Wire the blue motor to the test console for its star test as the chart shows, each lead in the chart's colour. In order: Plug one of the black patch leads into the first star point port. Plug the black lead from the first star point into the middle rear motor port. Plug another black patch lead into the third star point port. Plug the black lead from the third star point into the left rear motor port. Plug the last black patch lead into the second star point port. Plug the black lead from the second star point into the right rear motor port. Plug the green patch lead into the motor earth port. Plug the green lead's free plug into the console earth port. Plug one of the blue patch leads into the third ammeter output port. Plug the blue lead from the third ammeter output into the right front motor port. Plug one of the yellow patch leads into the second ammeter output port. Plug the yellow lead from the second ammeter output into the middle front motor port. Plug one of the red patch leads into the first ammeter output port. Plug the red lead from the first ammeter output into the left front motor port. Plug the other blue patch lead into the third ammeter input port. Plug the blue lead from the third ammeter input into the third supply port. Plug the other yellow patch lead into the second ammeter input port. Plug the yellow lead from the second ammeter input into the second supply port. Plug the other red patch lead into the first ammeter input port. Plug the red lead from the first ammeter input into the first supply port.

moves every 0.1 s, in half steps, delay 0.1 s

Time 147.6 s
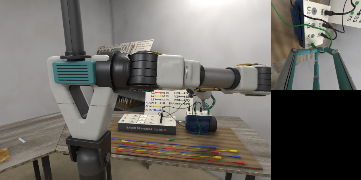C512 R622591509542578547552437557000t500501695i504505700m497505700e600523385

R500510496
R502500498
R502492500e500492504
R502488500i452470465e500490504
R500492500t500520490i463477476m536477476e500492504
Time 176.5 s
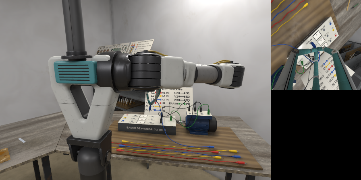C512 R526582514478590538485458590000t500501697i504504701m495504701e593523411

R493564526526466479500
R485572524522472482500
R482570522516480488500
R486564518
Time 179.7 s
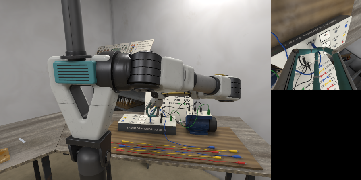C512 R525608521480584550462447575000t500502696i503506701m496505701e591536410

R500520494
hold
hold
hold
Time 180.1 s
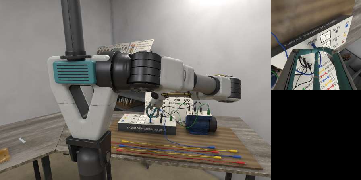C512 R525608521480584550462446575000t500503696i503506701m496506701e591536410

R498510496
R498500498
R496494500
R496490500t500533482i449467462m550468463
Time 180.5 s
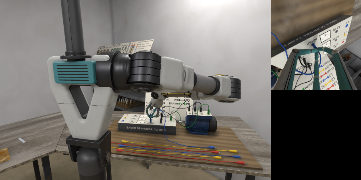C512 R525608521480585549462447576000t500502696i503505701m496505701e591536410

R496494500t500523489i461474474m538475475
R496498498t500501498i487489490m513490491
Rt500486503i507501498m494501498
R498498496t500492504i502498499m499499499
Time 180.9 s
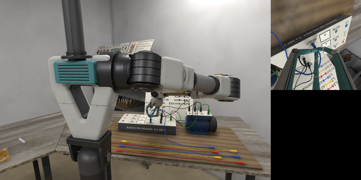C512 R525607521480585549461448576000t500499696i505504700m495504700e591535411

R500482488t500490503i506502499m495503500
R506464478t500491501i509505500m491506500
R513434464498498496500t500491500m490506500
R521414450494496494500m495503500
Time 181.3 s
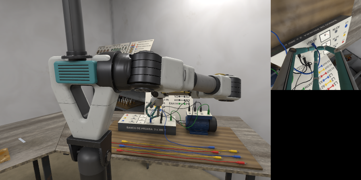C512 R526605519480585548461448576018t500485700i513507699m486508699e592533409

R533406439488492484500i501501500e523434471
R543414435477486476500
R555436433471482469500
R563458435467478465500
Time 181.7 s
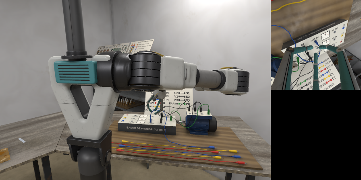C512 R532592510485590542454457577025t500482700i516509699m483510699e595523405

R569482438467478465500
R571498442467478465500
R571510448467478463500
R569516450467478463500
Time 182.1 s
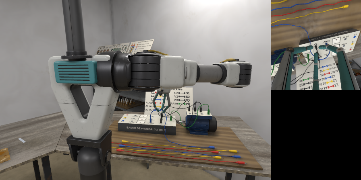C512 R544590499499597525439480577025t500482700i516509699m483510699e596519406

R567522453467478463500
R567524455469480463500e494492516
R567526457469480463500e494490516
R565528457469478463500e492498518
